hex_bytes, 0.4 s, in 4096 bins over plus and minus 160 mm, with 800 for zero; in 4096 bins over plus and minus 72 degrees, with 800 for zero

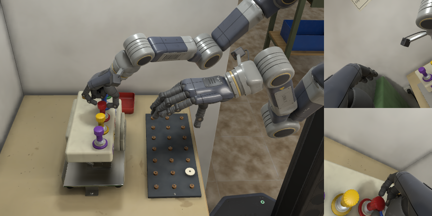R -155 673 857, 1 100 0, -96 0 28, 17, tips 17 24 107, 17 69 108, 6 43 67, -9 41 59, -21 40 54. L 55 523 640, -47 88 -7, 87 47 13, 96, tips 15 12 123, 21 -106 124, 4 -106 125, -13 -107 122, -28 -104 102. Base. Camera 1661, 2 62 79, 100 -4 0

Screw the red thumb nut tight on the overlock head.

80480F8057F87F92B3DEE80E83F7F28007BE8018007FE84C7F47FC83E7FE7EF8308068007FF800800800000800800800800800800800800800800800800800800800800800800
